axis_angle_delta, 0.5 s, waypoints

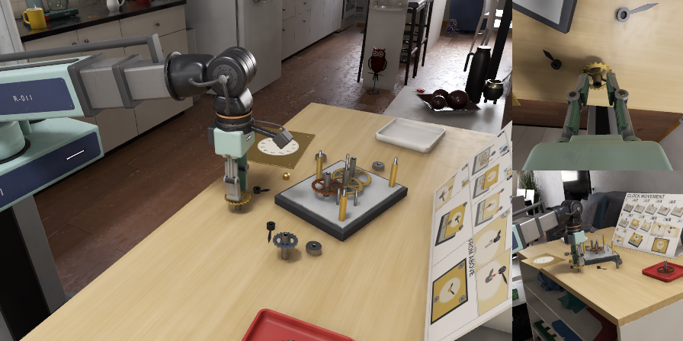R 612 142 51, 0 0 -100, 18 -98 0, 27. Base. Camera 996 -444 489, -44 75 -50, 87 50 -1

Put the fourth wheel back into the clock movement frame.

position: 0.0 0.0 -0.1; gripper: 0.1
base: 0.0 0.0 0.0
